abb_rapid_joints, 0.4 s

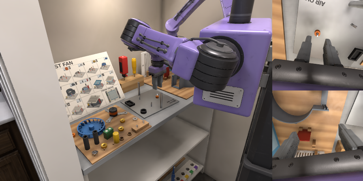R joints 161 24 -9 117 -16 -50 18, 432 -362 172, 0 0 -100, 0 100 0, 94. L joints 103 -12 64 77 -48 -78 90, 417 -143 85, 1 0 -100, 25 97 0, 30. Torso joints 803. Base. Camera -16 702 522, 51 -74 -44, -84 -55 -5
T_ROB_R: MoveAbsJ [161.0,24.4,-8.8,116.8,-16.3,-50.0,18.5], vmax, fine, tool0;
T_ROB_R: g_MoveTo 94.0;
T_ROB_L: MoveAbsJ [103.4,-12.0,64.1,77.2,-47.7,-77.8,89.5], vmax, fine, tool0;
T_ROB_L: g_MoveTo 30.4;
Set_torso [803.0];
Set_base [0.0,0.0,0.0];

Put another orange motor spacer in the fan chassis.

T_ROB_R: MoveAbsJ [161.0,24.4,-8.8,116.9,-16.3,-49.9,18.5], vmax, fine, tool0;
T_ROB_L: MoveAbsJ [104.3,-11.3,65.8,77.7,-46.7,-80.0,90.3], vmax, fine, tool0;
